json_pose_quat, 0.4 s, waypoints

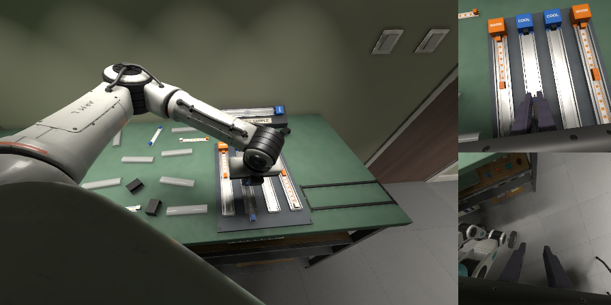R 259 -400 153, 0 0 -100, 8 -100 0, 38. L 439 144 38, 27 19 -94, 57 -82 0, 11. Base. Head 30 46. Camera 140 40 498, 60 35 -72, 50 -87 0
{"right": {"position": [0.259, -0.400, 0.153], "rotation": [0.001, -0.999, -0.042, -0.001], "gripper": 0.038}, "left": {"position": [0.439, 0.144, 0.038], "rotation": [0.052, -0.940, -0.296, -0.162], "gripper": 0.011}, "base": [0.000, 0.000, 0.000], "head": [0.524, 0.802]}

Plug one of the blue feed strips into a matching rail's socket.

{"left": {"position": [0.519, 0.200, 0.039], "rotation": [0.052, -0.940, -0.296, -0.165], "gripper": 0.000}}
